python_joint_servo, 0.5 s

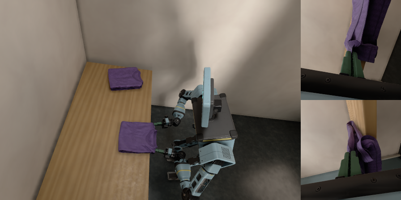R joints 36 44 -73 124 -70 -63 7, 407 -132 44, 98 21 -4, -4 1 -100, 2. L joints 47 40 -90 122 -67 -77 7, 388 108 33, 98 -17 -6, -6 1 -100, 2. Torso joints 416. Base. Camera 649 638 1436, -11 -60 -80, -99 -3 16
right.servo_j([0.620, 0.770, -1.283, 2.158, -1.215, -1.097, 0.127])
right.gripper.move(0.002)
left.servo_j([0.816, 0.704, -1.576, 2.134, -1.170, -1.343, 0.118])
left.gripper.move(0.002)
torso.move(0.416)
base.move(0.000, 0.000, 0.000)

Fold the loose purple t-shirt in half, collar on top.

right.servo_j([0.603, 0.766, -1.290, 2.140, -1.246, -1.101, 0.149])
right.gripper.move(0.000)
left.servo_j([0.806, 0.703, -1.581, 2.124, -1.186, -1.345, 0.129])
left.gripper.move(0.000)
